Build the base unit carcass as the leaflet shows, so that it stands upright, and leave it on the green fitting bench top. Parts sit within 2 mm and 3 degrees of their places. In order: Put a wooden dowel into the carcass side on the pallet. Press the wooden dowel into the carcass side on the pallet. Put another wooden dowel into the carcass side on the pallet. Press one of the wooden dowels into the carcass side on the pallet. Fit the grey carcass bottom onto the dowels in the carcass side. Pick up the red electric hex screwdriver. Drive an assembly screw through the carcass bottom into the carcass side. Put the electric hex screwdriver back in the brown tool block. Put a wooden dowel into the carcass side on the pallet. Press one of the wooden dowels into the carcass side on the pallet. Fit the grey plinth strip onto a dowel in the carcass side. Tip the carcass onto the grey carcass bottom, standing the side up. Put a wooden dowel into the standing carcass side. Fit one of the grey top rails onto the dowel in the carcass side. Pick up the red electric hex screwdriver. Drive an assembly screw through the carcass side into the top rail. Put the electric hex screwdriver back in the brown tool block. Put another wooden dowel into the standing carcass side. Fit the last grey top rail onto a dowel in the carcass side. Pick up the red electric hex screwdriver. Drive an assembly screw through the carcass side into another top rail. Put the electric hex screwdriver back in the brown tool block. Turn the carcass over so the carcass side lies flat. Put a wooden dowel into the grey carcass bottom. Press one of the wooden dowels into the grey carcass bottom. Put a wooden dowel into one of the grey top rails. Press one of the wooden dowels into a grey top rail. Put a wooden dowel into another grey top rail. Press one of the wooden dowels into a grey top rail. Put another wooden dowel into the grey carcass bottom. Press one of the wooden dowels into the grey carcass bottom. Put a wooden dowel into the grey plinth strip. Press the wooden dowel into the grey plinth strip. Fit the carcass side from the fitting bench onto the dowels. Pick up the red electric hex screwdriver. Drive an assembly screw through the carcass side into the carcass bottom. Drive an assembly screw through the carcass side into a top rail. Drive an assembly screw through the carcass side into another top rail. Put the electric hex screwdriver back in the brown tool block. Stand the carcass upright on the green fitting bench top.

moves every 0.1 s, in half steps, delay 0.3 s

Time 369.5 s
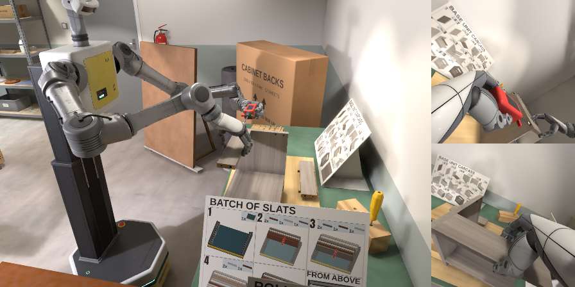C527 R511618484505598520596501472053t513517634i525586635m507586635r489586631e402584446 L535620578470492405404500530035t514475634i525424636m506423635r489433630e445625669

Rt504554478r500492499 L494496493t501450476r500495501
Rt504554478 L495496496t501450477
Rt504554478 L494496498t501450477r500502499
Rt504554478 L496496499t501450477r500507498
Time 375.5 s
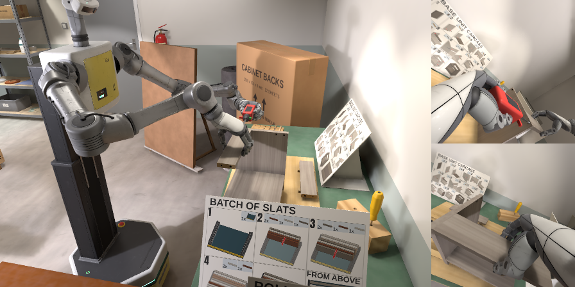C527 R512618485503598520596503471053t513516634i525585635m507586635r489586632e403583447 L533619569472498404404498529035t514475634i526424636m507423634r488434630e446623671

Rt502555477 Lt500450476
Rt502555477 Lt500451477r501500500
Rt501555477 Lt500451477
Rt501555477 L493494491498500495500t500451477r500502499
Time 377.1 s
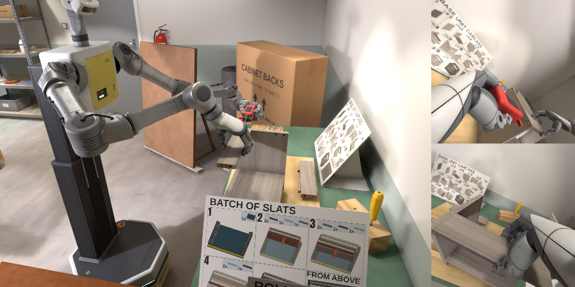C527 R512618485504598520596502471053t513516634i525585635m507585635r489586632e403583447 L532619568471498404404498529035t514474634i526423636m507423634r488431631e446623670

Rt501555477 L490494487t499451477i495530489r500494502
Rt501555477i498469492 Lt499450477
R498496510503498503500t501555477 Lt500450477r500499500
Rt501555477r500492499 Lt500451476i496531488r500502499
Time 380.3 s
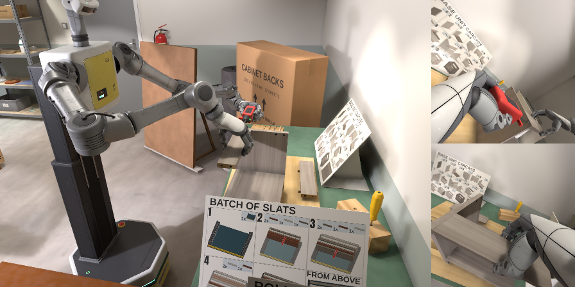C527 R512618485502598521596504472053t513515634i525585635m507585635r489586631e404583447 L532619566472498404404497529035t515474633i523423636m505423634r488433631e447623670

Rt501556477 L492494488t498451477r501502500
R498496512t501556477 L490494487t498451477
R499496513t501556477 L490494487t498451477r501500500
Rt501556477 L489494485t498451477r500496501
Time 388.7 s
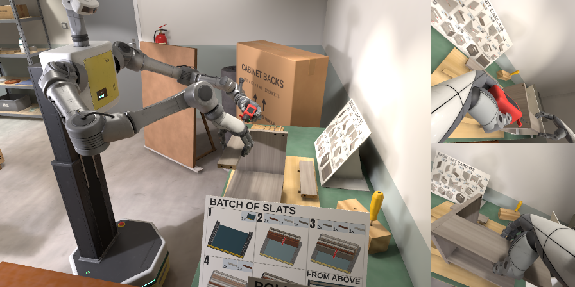C527 R512618484501598521596506472054t513516634i525585635m507586635r490586632e404582447 L532619568472498404412459526035t515472633i522421636m506421635r488435630e454604680

Rt501555477
Rt498531493i499484498m499491499r500496500 L499496508498500495500
R496498500500500500500t500500501i500499500m500499500r500499500 L503496520494500483500
R497498503t500499500i500501500m500501500r500501500 L504494529495500474500
L503488536496500473500
Rt500501499i500501500m500501500r500501500 L499472540506504474500
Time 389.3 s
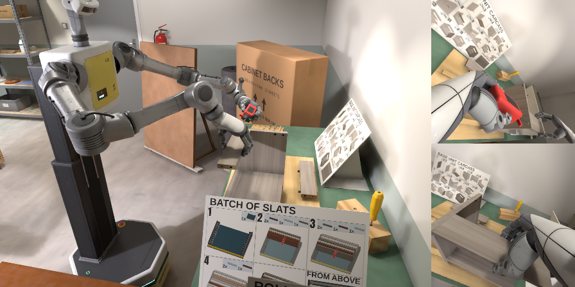C527 R511618484502598521596505471055t513514634i526585635m507586636r490587632e403583447 L533619570472498404410465527035t515472633i522421636m506421635r488435630e452607680

Rt500500499i500501500m500501500r500501500 L489450545524506477500
R496496500t500497499i500504500m500505500r500505500 L481428548537506478500e517398562
Rt499494500i500508500m500508500r500508500 L478422551543508478500
Rt499493500i499510500m499510500r499510500 L478422551545508479500
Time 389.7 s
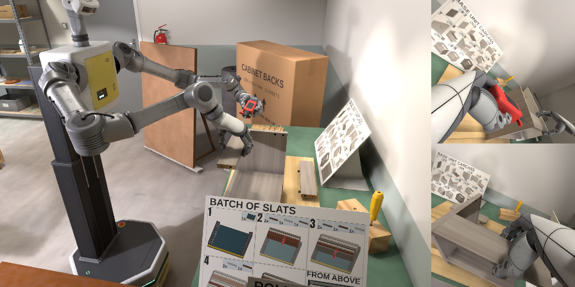C527 R512618484501598521596505471059t512512634i526587635m507588636r490588632e404583447 L533614579470510405406481528035t515472633i522421636m506421635r488435630e450605686

Rt499493500i499511500m499510500r499511500 L479420550545508479500
Rt499495500i499508500m499508500r499508500 L479420548545508479500
Ri500504500m500504500 L477422547545510479500
Ri501500500m500500499r500500499 L477422547545510479500
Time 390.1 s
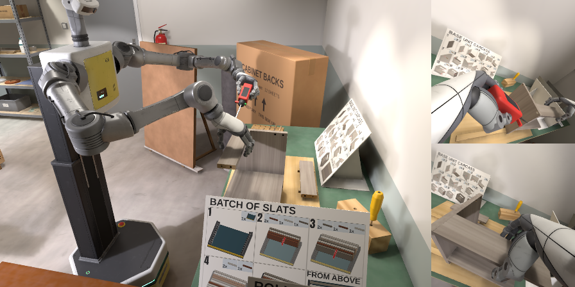C527 R511617484501598521596506471077t511506633i525598635m507599636r489599632e404583447 L528599591470546416405488527035t515472633i522421636m506421635r488435630e451581699

Ri500498500m500498500r500498500 L476424546543508478500
Rt500501500i500497500m500497500r500497500 L476424546543508478500
L476424546545510479500
Rm500498500r500498500 L476424544545510479500
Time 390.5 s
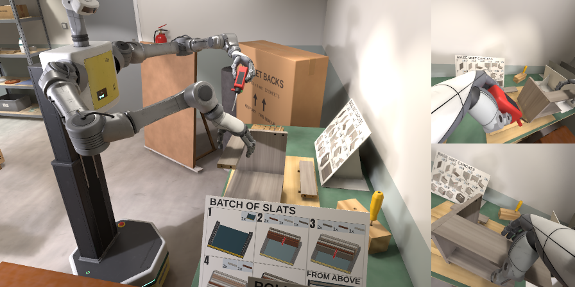C527 R511618484501598522596506472083t511502634i525601636m507601635r489602631e404583447 L524584602476575439405494529035t515472633i522421636m506421635r488435630e449562704

L477426543544508481500e497434492
L477428543544508481500e497440490
L476430540542508480500
L478442534536508484500
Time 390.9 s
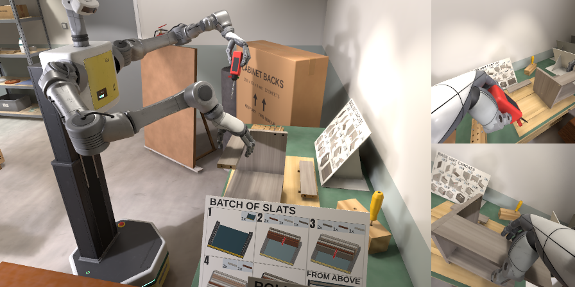C527 R511618484501598521596506472080t511503634i525599635m507599635r489600632e404583447 L520570614487594469406498534035t515472633i522421636m506421635r488435630e447548704

L484458524526506489500
L490476513516504493500
L494490504507502498500
hold
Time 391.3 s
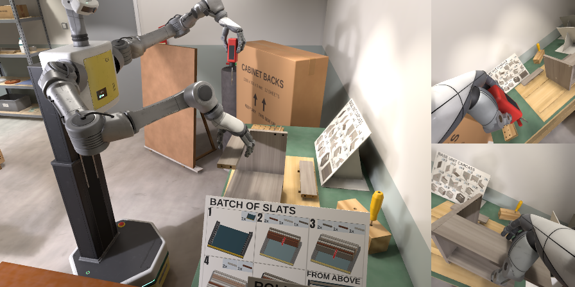C527 R511617484501598522596506472080t511503634i525599635m507599635r489600632e404582447 L517558623499600495407501538035t515472633i522421636m506421635r488435630e445539704

hold
hold
hold
hold
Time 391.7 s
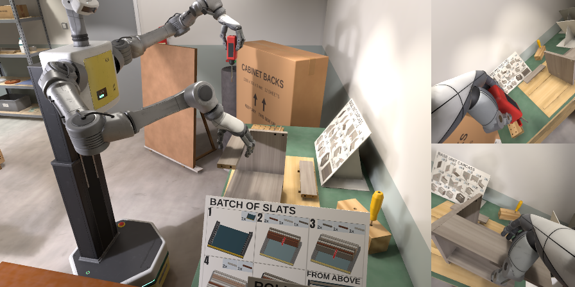C527 R511618484501598521596506472080t511503634i525599635m507599635r489600632e404582447 L516557623499600498408500539035t515472633i522421636m506421635r488435630e445538703

R496498499 L496496499
hold
R498498499 L496496499
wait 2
R496472494
R494448489
R480438490497494503500
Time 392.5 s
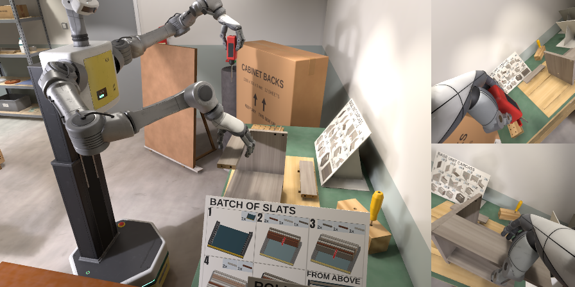C527 R511618484501598522596506472080t511503634i525599635m507599635r489600632e404582447 L516557623499600498408500539035t515472633i522421636m506421635r488435630e445538703

R462438494493488506500
R438444495490482509500
R419452499487478512500
R416456502486476514500
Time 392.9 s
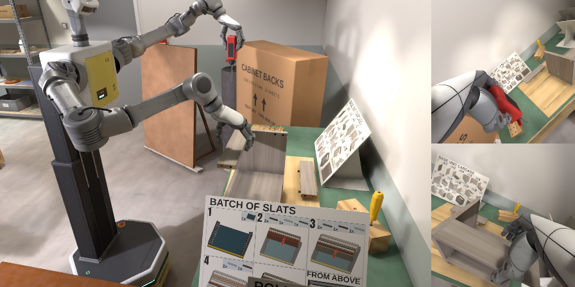C527 R509607482499598520596506474080t511503634i525599636m507599635r489600632e402575445 L516557623499600498408500539035t515472633i522421636m506421635r488435630e445538703

R422462502488478515500
R441470503491482512500
R461480502495488509500
R480490501498494506500
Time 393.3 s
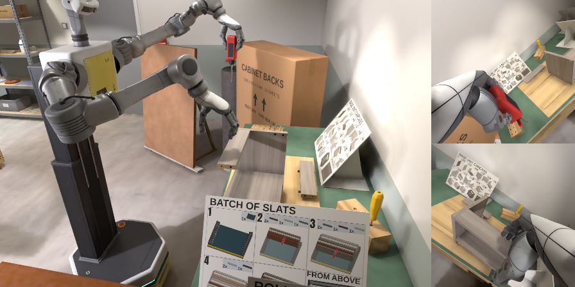C527 R492597482489599509599512489080t511503634i525599636m507599635r489599632e394567439 L516557623499600498408500539035t515472633i522421636m506421635r488435630e445538703

hold
R496498500
R496498500e504494501
hold
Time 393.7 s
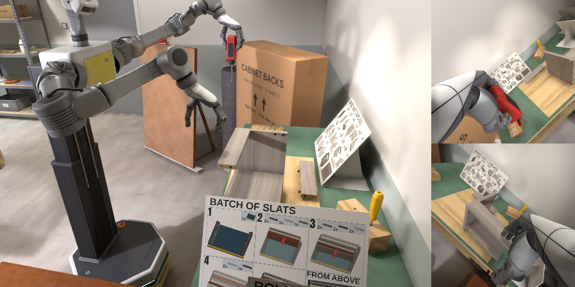C527 R485594482483599504598517496080t511503634i525599636m507599635r489599632e393564438 L516557623499600498408500539035t515472633i522421636m506421635r488435630e446538703

hold
hold
hold
hold
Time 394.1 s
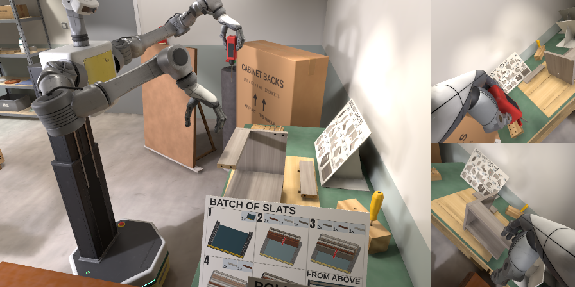C527 R485594481483598504598517496080t511503634i525599636m507599635r489599632e392563438 L516557623499600498408500539035t515472633i522421636m506421635r488435630e445538703

R499498502 Lt511451474m499520493r501494502
hold
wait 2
B501500498
B506502492
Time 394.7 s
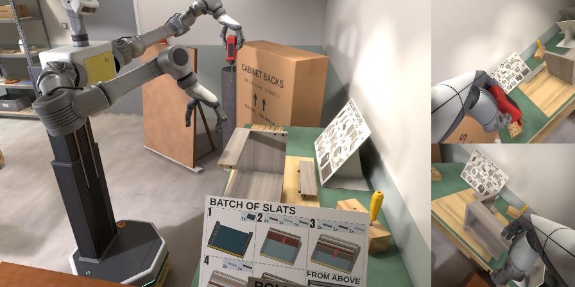C527 R485594482483598504598517496080t511503634i525599636m507599635r489599632e393563438 L516557623499600498408500539035t515472633i522421636m505421635r488434630e445538703

B513504485
B521505477
B527507469
B533508461
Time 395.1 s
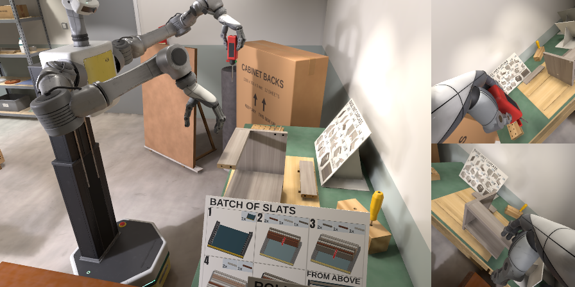C527 R484594479483599504598517493080t511503634i525599636m507599635r489599632e392563438 L519556619500600498409501541035t515472633i522421636m505421635r488434630e451539701

B538509455
B543510451
B546510447
B548511443
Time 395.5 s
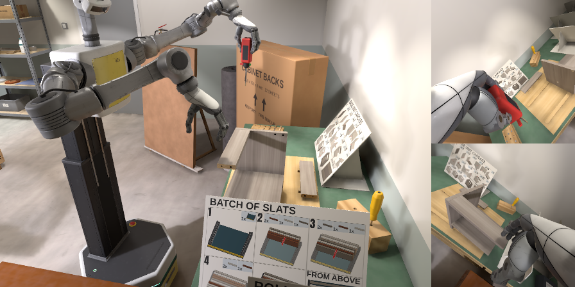C527 R487594463484598506597517482080t511503634i525599636m507599635r489600632e389563433 L537557598499600498414500551035t515472633i522421636m505421635r488434630e478539687

B550512441
B551511441
B551511442
B549511443
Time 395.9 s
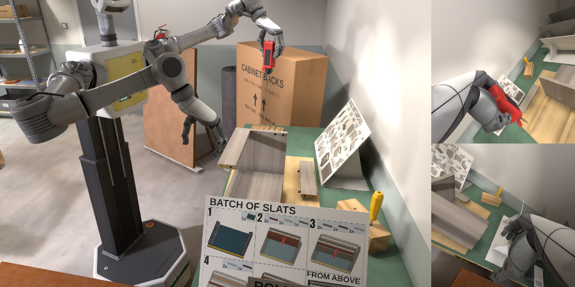C527 R485594439485598509592517466080t511503634i525599636m507599635r489599632e383563427 L558557564499600498424500565035t515472633i522421636m505421635r488434630e515539662

B547511445
B542510450
B538509455
B534508461
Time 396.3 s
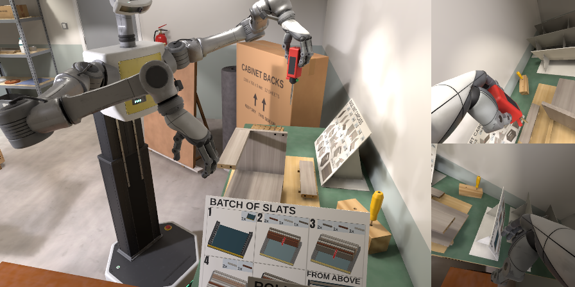C527 R479594416487598512585517450080t511503634i525599636m507599635r489600632e377563421 L573557526498600499437500577035t515472633i522421636m505421635r488434630e547538630

R495498502 B528507468
B521505475
B514503483
B507502492
